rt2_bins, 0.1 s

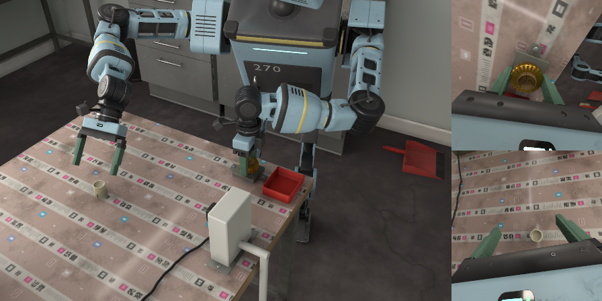R 697 -397 860, 68 -8 -72, -13 -99 -1, 110. L 509 -25 783, 0 0 -100, -99 15 0, 57. Base. Camera 1436 194 1575, -76 -23 -61, -27 96 -3

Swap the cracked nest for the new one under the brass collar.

0 128 128 128 128 128 128 0 128 128 128 128 128 129 99 128 128 128
